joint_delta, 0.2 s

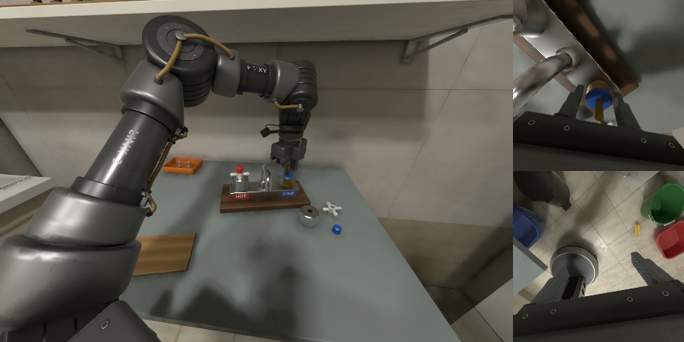R joints -14 141 31 118 -68 46 148, 400 -376 118, 0 0 -100, 0 -100 0, 110. L joints 135 13 -133 81 -67 47 -136, 581 203 79, 0 -1 -100, 95 -30 0, 51. Torso joints 465. Base. Head 31 29. Camera 128 46 367, 75 45 -49, 51 -86 0

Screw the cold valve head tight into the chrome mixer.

R501500500500500500500500 L476515556488436468767500 B500500500 E500500
